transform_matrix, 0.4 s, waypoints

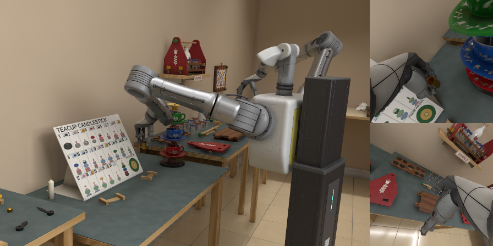R 502 -487 331, 0 0 -100, 100 0 0, 104, tips 9 -10 133, 25 112 135, 7 113 135, -11 113 131. L 693 122 124, 1 0 -100, -99 12 -1, 19, tips 15 -30 134, 26 -65 135, 7 -65 135, -11 -46 60. Base. Camera -585 1363 570, 63 -76 -19, -76 -65 5
right matrix: 0.001 1.000 -0.003 0.502 1.000 -0.001 0.003 -0.487 0.003 -0.003 -1.000 0.331; gripper: 0.104; thumb: 0.009 -0.010 0.133; index: 0.025 0.112 0.135; middle: 0.007 0.113 0.135; ring: -0.011 0.113 0.131
left matrix: -0.120 -0.993 0.007 0.693 -0.993 0.120 0.001 0.122 -0.002 -0.007 -1.000 0.124; gripper: 0.019; thumb: 0.015 -0.030 0.134; index: 0.026 -0.065 0.135; middle: 0.007 -0.065 0.135; ring: -0.011 -0.046 0.060
base: 0.000 0.000 0.000

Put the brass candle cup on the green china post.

right matrix: 0.001 1.000 -0.002 0.502 1.000 -0.001 0.003 -0.487 0.003 -0.002 -1.000 0.331
left matrix: 0.093 -0.996 -0.001 0.653 -0.996 -0.093 0.004 0.113 -0.004 0.000 -1.000 0.218; gripper: 0.005; thumb: 0.018 -0.060 0.122; index: 0.023 -0.049 0.129; middle: 0.006 -0.050 0.128
